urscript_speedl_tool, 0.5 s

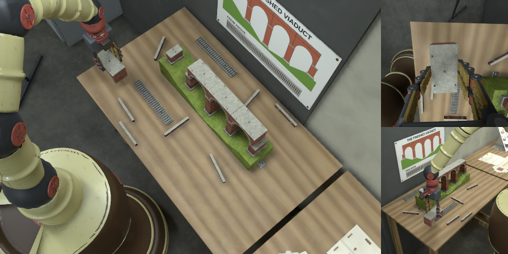R -328 1152 736, -1 100 0, 74 0 67, 57. Base. Camera 1298, -2 93 38, 100 3 0

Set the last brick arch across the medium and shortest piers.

speedl(in_tool([-0.126, 0.142, -0.124, -0.01, -0.01, 0.05]), a=5)
rq_move(163)
set_base([0.000, 0.000, 0.000])
